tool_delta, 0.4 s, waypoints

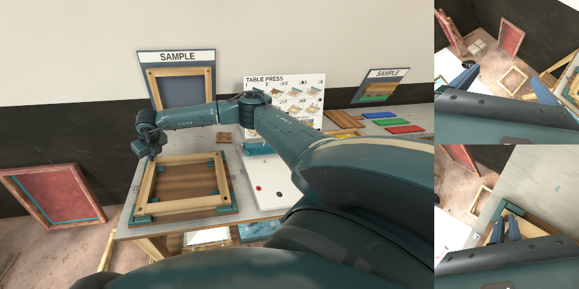R -260 435 428, -30 92 25, 64 0 77, 10. L -514 183 -97, -54 66 53, 75 9 66, 110. Base. Head -37 41. Camera 503, 0 66 75, 100 0 0

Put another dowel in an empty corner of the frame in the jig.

R497499509500500500490 L500500500 B500500500
